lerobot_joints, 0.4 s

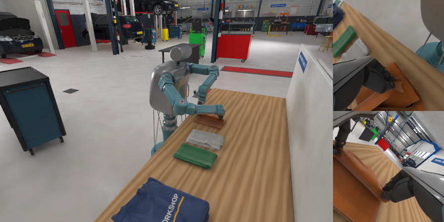R joints 76 47 -80 86 125 -48 -69, 521 -130 870, 3 32 -95, 11 94 32, 1, tips 16 37 126, 22 52 126, 9 53 125. L joints 104 -10 -108 91 94 -62 4, 338 -107 865, 5 46 -89, 10 88 46, 0, tips 13 -36 124, 22 -48 125, 5 -51 125. Torso joints 261. Base. Camera 704 -1514 1623, -39 80 -45, 90 43 -3
{"right_j1.pos": 75.7, "right_j2.pos": 47.1, "right_j3.pos": -80.1, "right_j4.pos": 86.1, "right_j5.pos": 125.5, "right_j6.pos": -48.4, "right_j7.pos": -68.6, "right_grip.pos": 1, "right_thumb_x.pos": 15.6, "right_thumb_y.pos": 36.7, "right_thumb_z.pos": 125.6, "right_index_x.pos": 22.2, "right_index_y.pos": 51.9, "right_index_z.pos": 126.2, "right_middle_x.pos": 9.0, "right_middle_y.pos": 52.9, "right_middle_z.pos": 125.2, "left_j1.pos": 103.8, "left_j2.pos": -10.3, "left_j3.pos": -107.8, "left_j4.pos": 90.9, "left_j5.pos": 93.6, "left_j6.pos": -62.0, "left_j7.pos": 3.8, "left_grip.pos": 0, "left_thumb_x.pos": 13.1, "left_thumb_y.pos": -36.3, "left_thumb_z.pos": 124.3, "left_index_x.pos": 21.8, "left_index_y.pos": -47.6, "left_index_z.pos": 124.8, "left_middle_x.pos": 5.3, "left_middle_y.pos": -51.1, "left_middle_z.pos": 124.8, "t1.pos": 261.3, "forward.pos": 0.0, "left.pos": 0.0, "turn_left.pos": 0.0}

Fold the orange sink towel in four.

{"right_j1.pos": 70.8, "right_j2.pos": 47.6, "right_j3.pos": -78.2, "right_j4.pos": 82.6, "right_j5.pos": 128.7, "right_j6.pos": -49.2, "right_j7.pos": -76.5, "right_grip.pos": 0, "right_thumb_x.pos": 20.8, "right_thumb_y.pos": 79.3, "right_thumb_z.pos": 102.7, "right_index_x.pos": 17.4, "right_index_y.pos": 23.2, "right_index_z.pos": 111.2, "right_middle_x.pos": 5.3, "right_middle_y.pos": 40.2, "right_middle_z.pos": 118.0, "left_j1.pos": 96.2, "left_j2.pos": -14.2, "left_j3.pos": -106.1, "left_j4.pos": 84.1, "left_j5.pos": 87.9, "left_j6.pos": -67.4, "left_j7.pos": 3.0, "left_grip.pos": 0, "left_thumb_x.pos": 20.4, "left_thumb_y.pos": -75.3, "left_thumb_z.pos": 104.1, "left_index_x.pos": 17.5, "left_index_y.pos": -22.6, "left_index_z.pos": 110.5, "left_middle_x.pos": 5.0, "left_middle_y.pos": -38.6, "left_middle_z.pos": 118.2, "t1.pos": 261.9, "forward.pos": 0.0, "left.pos": 0.0, "turn_left.pos": 0.0}
